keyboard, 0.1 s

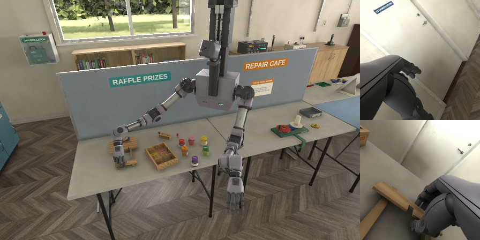R -431 1009 1110, 5 98 -20, 25 -21 -95, 28, tips 15 26 125, 22 69 126, 5 69 125, -11 40 66, -27 37 59. L 240 898 673, -2 90 -44, 30 42 85, 96, tips 15 12 123, 26 -105 124, 5 -106 125, -16 -106 122, -40 -102 103. Base. Camera 1789, -1 50 86, 100 2 0

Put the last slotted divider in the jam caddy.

R> x5 thumb 1 0 -1 index 0 -2 -1 middle 0 1 -1
